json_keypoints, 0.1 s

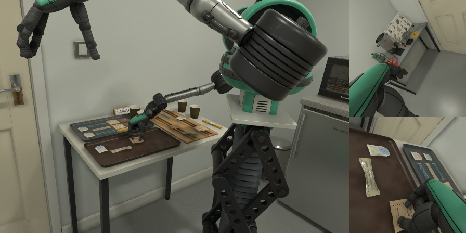R 454 -237 20, 1 1 -100, 100 -9 1, 11, tips 15 27 124, 15 64 125, 7 43 74, -9 40 66, -21 39 60. L 440 395 501, 1 0 -100, -96 -26 -1, 96, tips 15 12 123, 21 -106 124, 4 -106 125, -13 -107 122, -28 -104 102. Base. Camera 170 878 576, 9 -93 -35, -99 -12 7
{"right": {"points": [453.3, -237.9, 140.1, 438.5, -235.3, 20.0, 469.7, -238.1, 20.2], "thumb": [15.5, 27.2, 124.3], "index": [15.2, 63.7, 124.7], "middle": [6.6, 43.4, 74.5], "ring": [-9.5, 39.9, 66.4], "little": [-21.2, 39.4, 59.7]}, "left": {"points": [439.1, 394.7, 620.8, 383.9, 379.9, 500.4, 495.8, 410.4, 501.2], "thumb": [15.1, 12.0, 123.1], "index": [21.1, -105.7, 124.2], "middle": [4.0, -106.2, 125.3], "ring": [-12.5, -106.9, 121.5], "little": [-28.1, -104.4, 102.2]}, "base": [0.0, 0.0, 0.000]}

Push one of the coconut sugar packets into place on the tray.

{"right": {"points": [458.6, -238.3, 138.8, 445.7, -236.6, 18.6, 475.1, -238.0, 19.1], "thumb": [15.2, 29.7, 124.3], "index": [15.1, 64.0, 125.1], "middle": [6.6, 43.3, 74.5], "ring": [-9.5, 39.9, 66.3], "little": [-21.0, 39.5, 59.8]}, "left": {"points": [440.3, 394.3, 620.6, 385.0, 379.6, 500.2, 496.9, 410.1, 500.9]}, "base": [0.0, -0.1, 0.000]}
